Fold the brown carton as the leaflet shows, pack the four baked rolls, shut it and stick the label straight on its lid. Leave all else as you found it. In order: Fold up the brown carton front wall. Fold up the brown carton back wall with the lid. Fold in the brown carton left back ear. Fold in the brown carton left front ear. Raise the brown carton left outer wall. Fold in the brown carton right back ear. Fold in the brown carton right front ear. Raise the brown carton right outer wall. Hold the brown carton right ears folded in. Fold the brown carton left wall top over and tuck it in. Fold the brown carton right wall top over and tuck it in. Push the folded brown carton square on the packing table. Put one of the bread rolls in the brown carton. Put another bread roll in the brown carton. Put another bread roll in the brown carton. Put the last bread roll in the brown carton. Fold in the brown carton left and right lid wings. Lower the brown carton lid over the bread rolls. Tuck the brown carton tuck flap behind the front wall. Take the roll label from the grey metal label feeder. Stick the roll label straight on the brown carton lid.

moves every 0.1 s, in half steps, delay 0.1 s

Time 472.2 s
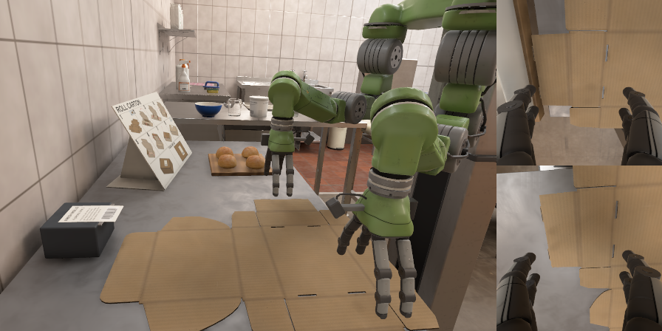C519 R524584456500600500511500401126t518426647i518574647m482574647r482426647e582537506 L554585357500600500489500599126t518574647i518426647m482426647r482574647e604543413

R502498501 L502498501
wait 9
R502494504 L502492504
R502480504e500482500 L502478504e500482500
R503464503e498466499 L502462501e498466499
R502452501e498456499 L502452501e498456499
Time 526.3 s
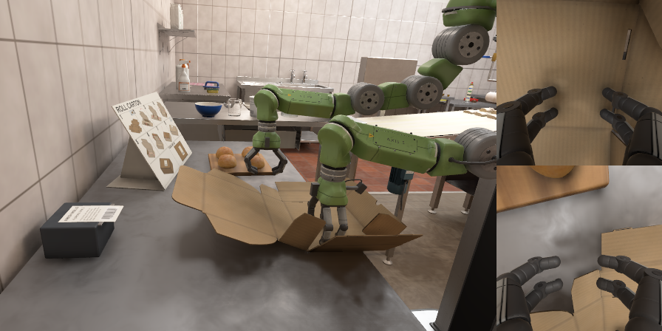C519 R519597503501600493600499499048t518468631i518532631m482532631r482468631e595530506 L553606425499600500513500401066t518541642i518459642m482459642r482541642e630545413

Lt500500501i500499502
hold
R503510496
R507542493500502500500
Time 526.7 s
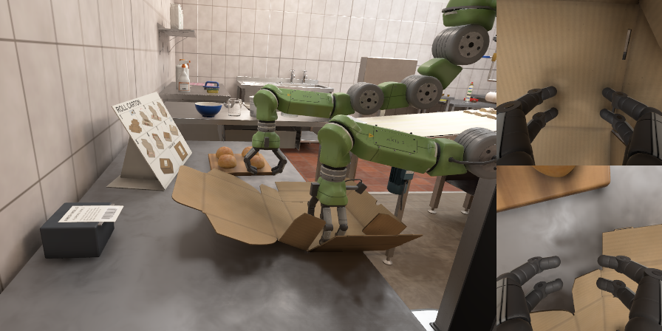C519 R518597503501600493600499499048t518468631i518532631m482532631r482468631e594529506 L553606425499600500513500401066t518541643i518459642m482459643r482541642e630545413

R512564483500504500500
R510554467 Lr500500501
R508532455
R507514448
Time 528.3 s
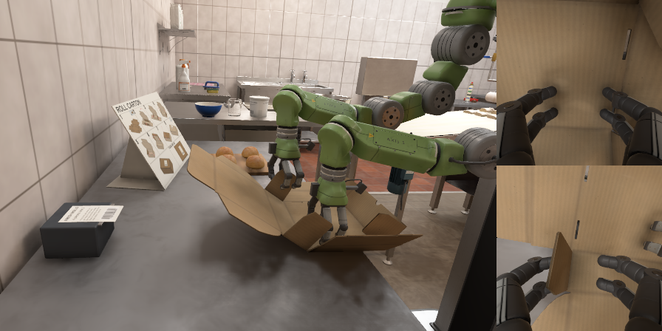C519 R531594469502600492531492405049t518468631i518532631m482532631r482467631e605539492 L553606425499600500513501401066t519541643i518459642m482459643r482541642e630545413

R500508441477524493500 Lt499501500
R497518449474512495500r500503500
R492526455474506497500
R489532460476502497500r500503500
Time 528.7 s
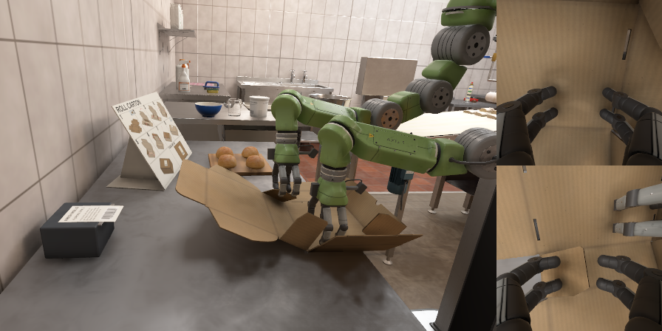C519 R531596455504597476508476403049t518468631i518532631m482532631r482468630e603540490 L553606425499600500513501401066t518541642i518459642m482459643r482541642e630545413

R490528470480500497500
R494516485488500500500
R500502500498500502500
R512484520510498501500r500500501
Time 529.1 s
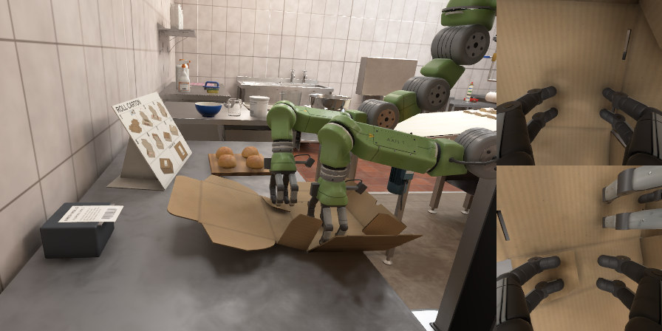C519 R529600450505594465507465407049t518468631i518532631m482532631r482470630e601541490 L553606425499600500513501401066t518541642i518459642m482459643r482541642e630545413

R520472533520498503500r500499501 Li500499502
R523466539524498503500r500498501 Lt500500501
R527466538522496503500r500498500
R536468531516498502500
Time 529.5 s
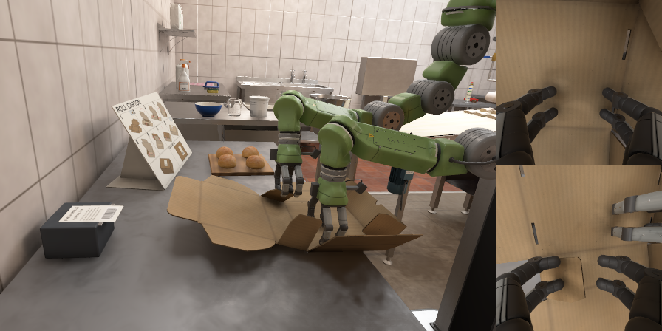C519 R533594457503597478509478403049t518468631i518532631m482532631r482469631e605542490 L553606425499600501513501401066t518541643i518459643m482459643r482541642e630545413

R549472525510498499500 Lm500501500
R558474520
R566476523504510501500
R575486540503546504500e587528526 Le504510501
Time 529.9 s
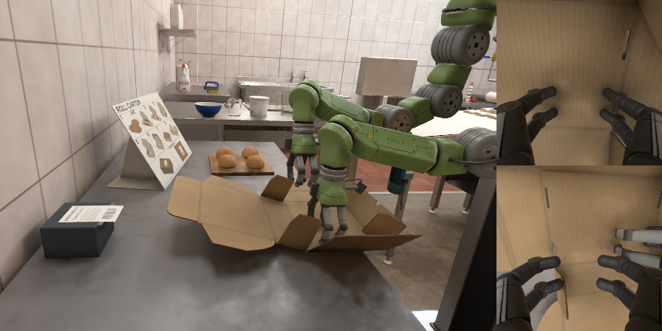C519 R544588462502599483510483402049t518468631i518532631m482532631r482468631e613545492 L553606425499600500513500401066t518541643i518459643m482459643r482541643e629545413

R583494557505576507500 Lr500501502
R584498566505590507500
R584498566505592507500
R584498566505592509500 Lt501500500r500501501
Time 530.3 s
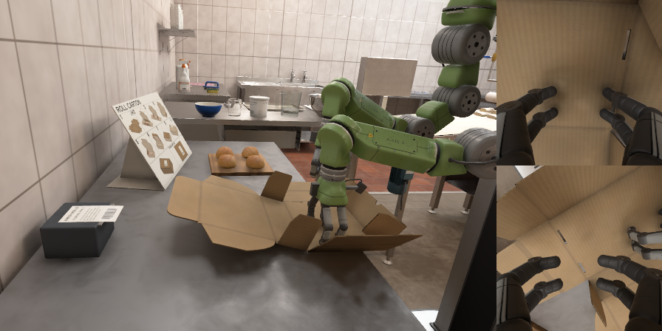C519 R559587473490599488466485407049t518468631i518532631m482532631r482468631e635553498 L553606425499600500513500401066t518541643i518459643m482459643r482541643e629546413

R573498556505582507500 Li500498501
R542500532504548503500
Lt500500499
R500502502
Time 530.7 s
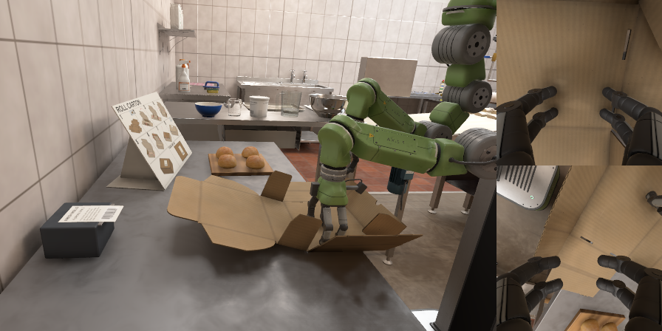C519 R573586484480598498423483438049t518468631i518532631m482532631r482468631e652558503 L553606425499600500513500401066t519541643i518459643m482459643r482541643e629546413

hold
R509500507502512500500
R540500532503546504500
R564502551503572508500
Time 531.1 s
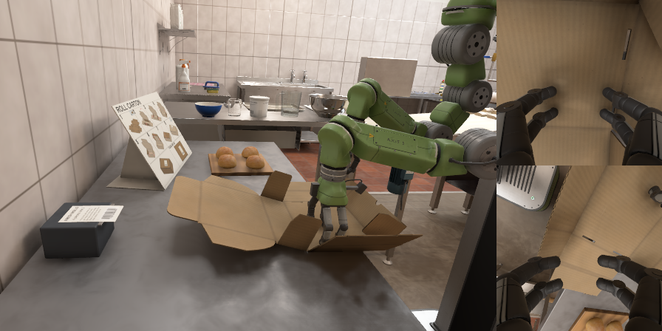C519 R574586485480598500421484441049t518468631i518532631m482532631r482468631e653558503 L553606425499600500513501401066t519541642i518459642m482459643r482541643e630546413

R564514551503572508500
R546528536503554504500
R518542518504528503500
R494546503502510500500
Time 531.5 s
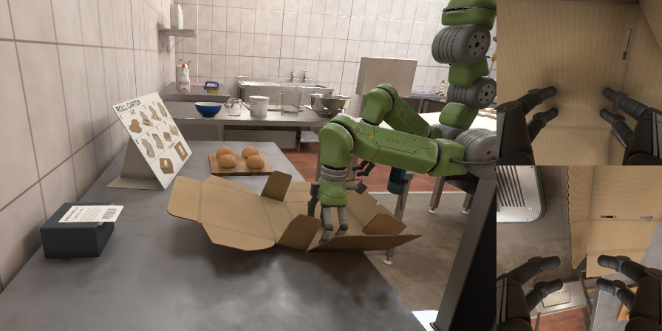C519 R587590496478597512403480485049t518468631i518532631m482532631r482468631e667560507 L553606425499600500513501401066t519541642i518459642m482459643r482541643e630546413

R480546497
R472542496 Lr500502501
R470540496
R469532492501490496500
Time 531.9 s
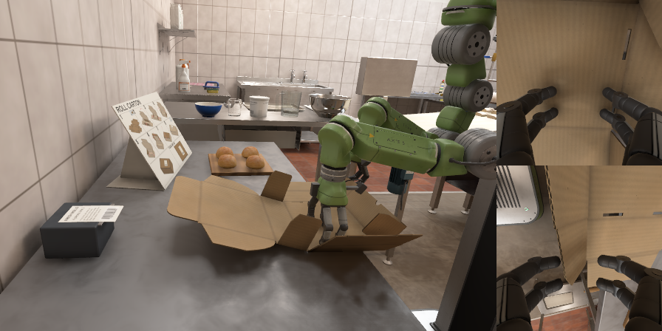C519 R582600495478597513403480487049t518468631i518532631m482532631r482468631e666564507 L553606425499600500513501401066t519541642i518459642m482459643r482541642e630546413

R460506483504462488500
R457482472505436480500 Lm500499500
R463476463503422476500
R471480458501418474500 Lt500500501i500498502
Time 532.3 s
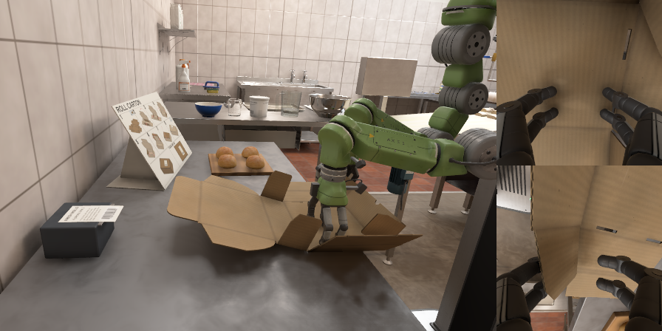C519 R575600491485598510411490456049t518468631i518532631m482532631r482467631e656563504 L553606425499600501513501401066t519541642i518459642m482459643r482541642e630546413

R480482453499414476500
R488482452496412481500
R497484449494412485500
R503486446491414489500r500502499 Lt499500500
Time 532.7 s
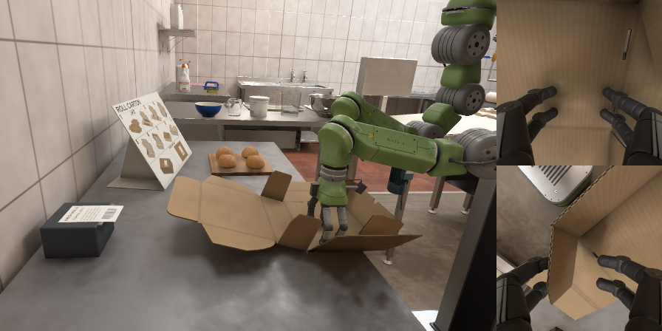C519 R571596481497600503454501411049t518468631i518532631m482532631r482467631e644557500 L553606425499600500513501401066t519541643i518459643m482459643r482541642e630546413

R509490445487420494500 Li500497502
R513494445480432499500
R516496444474454501500r500501500e508498503 Le504508501
R517502446470476500500e509506505
